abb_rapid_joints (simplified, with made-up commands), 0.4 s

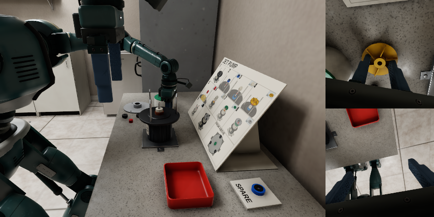R joints 123 58 -94 108 -66 106 -127, 390 -264 304, 0 1 -100, 0 -100 -1, 110. L joints 93 34 -111 78 96 -71 24, 542 211 26, 0 0 -100, -31 -95 0, 36. Torso joints 327. Base. Camera 458 -615 404, 6 92 -40, 100 -7 0
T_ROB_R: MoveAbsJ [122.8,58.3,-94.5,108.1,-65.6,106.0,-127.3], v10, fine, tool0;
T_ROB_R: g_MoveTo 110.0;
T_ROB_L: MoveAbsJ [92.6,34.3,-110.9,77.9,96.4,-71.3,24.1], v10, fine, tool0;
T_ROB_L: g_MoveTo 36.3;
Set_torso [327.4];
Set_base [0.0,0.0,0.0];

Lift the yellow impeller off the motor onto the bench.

T_ROB_R: MoveAbsJ [122.8,58.2,-94.5,108.0,-65.6,106.0,-127.3], v10, fine, tool0;
T_ROB_L: MoveAbsJ [92.3,33.4,-113.0,77.1,96.9,-69.3,23.8], v30, fine, tool0;
T_ROB_L: g_MoveTo 27.2;
Set_base [0.0,-0.1,0.0];
